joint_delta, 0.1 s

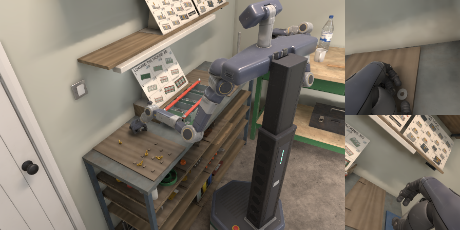R joints 96 54 -21 112 95 -99 -19, 330 -428 399, 47 12 -88, 85 23 48, 30, tips 15 24 125, 24 69 125, 6 69 125, -10 40 66, -21 40 59. L joints 71 34 -60 72 13 -54 47, 529 488 5, 19 -15 -97, -60 -80 0, 19, tips 17 -23 106, 17 -71 108, 7 -44 74, -10 -40 66, -21 -39 59. Torso joints 667. Base. Camera -739 981 1038, 71 -42 -57, -55 -83 -7

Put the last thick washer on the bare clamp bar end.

R500500500500500500500501t500499500i500500500m500500500r500500500l500500500 L500500500500500500500495t500495500i500505500m500500499r500500500l500500500 B500500500
